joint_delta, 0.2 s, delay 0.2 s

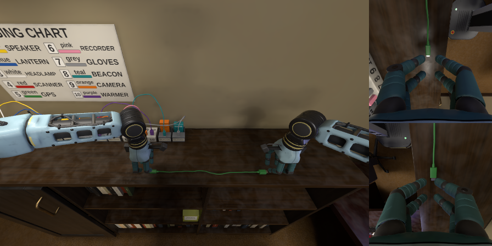R joints 90 74 -102 108 86 -78 35, 438 -341 66, 0 0 -100, 100 1 0, 13, tips 19 -14 131, 19 15 131, -19 14 131, -19 -15 131. L joints 95 43 -107 109 89 -76 65, 439 152 67, 0 0 -100, -100 0 0, 18, tips 19 17 131, 19 -18 131, -19 -17 131, -19 17 131. Torso joints 866. Base. Head 0 43. Camera 138 4 572, 73 0 -68, 0 -100 0

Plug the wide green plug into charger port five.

R500499500500500500500499i500500500m500500499r500500500 L500500500500500500499501t500500500i500500500 B500499500
